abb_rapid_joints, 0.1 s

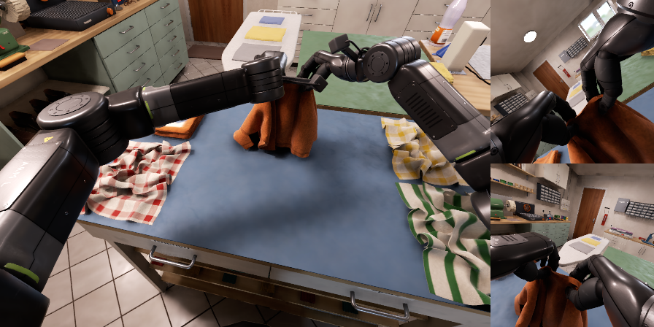R joints 76 26 -56 73 68 -51 30, 667 -50 1078, 13 51 -85, 93 23 28, 3, tips 16 41 122, 21 59 125, 4 60 124, -13 57 122, -28 58 110. L joints 86 18 -82 84 20 -67 74, 674 18 1076, 53 -2 -85, -85 3 -53, 0, tips 14 -42 123, 21 -56 125, 5 -57 126, -13 -52 122, -28 -54 109. Torso joints 306. Base. Head 9 46. Camera 89 11 1396, 67 11 -74, 15 -99 -1
T_ROB_R: MoveAbsJ [75.8,25.9,-56.4,73.2,67.8,-50.7,30.5], vmax, fine, tool0;
T_ROB_R: g_MoveTo 3.3;
T_ROB_R: Set_thumb [16.3,41.5,121.9];
T_ROB_R: Set_index [21.0,59.1,124.6];
T_ROB_R: Set_middle [3.8,60.4,124.0];
T_ROB_R: Set_ring [-12.9,56.6,121.8];
T_ROB_R: Set_little [-27.9,58.1,109.6];
T_ROB_L: MoveAbsJ [86.5,17.9,-81.9,83.7,20.0,-67.3,73.7], vmax, fine, tool0;
T_ROB_L: g_MoveTo 0.0;
T_ROB_L: Set_thumb [14.2,-41.7,122.9];
T_ROB_L: Set_index [21.2,-56.2,125.1];
T_ROB_L: Set_middle [4.5,-56.9,125.6];
T_ROB_L: Set_ring [-12.9,-51.5,122.0];
T_ROB_L: Set_little [-27.6,-53.5,109.4];
Set_torso [306.4];
Set_base [0.0,0.0,0.0];
Set_head [8.6,45.7];

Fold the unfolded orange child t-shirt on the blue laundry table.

T_ROB_R: MoveAbsJ [73.2,28.1,-56.4,76.8,67.2,-49.9,30.7], vmax, fine, tool0;
T_ROB_R: g_MoveTo 0.0;
T_ROB_R: Set_thumb [16.3,47.2,119.8];
T_ROB_R: Set_index [20.2,54.6,123.2];
T_ROB_R: Set_middle [3.8,59.0,123.4];
T_ROB_R: Set_ring [-12.8,56.6,121.7];
T_ROB_R: Set_little [-27.8,58.9,109.6];
T_ROB_L: MoveAbsJ [84.4,18.2,-82.5,86.3,17.6,-68.3,75.6], vmax, fine, tool0;
T_ROB_L: g_MoveTo 0.5;
T_ROB_L: Set_thumb [16.7,-50.8,119.6];
T_ROB_L: Set_index [20.7,-49.4,122.7];
T_ROB_L: Set_middle [4.6,-53.2,123.6];
T_ROB_L: Set_ring [-12.8,-52.1,121.9];
Set_head [8.5,45.7];
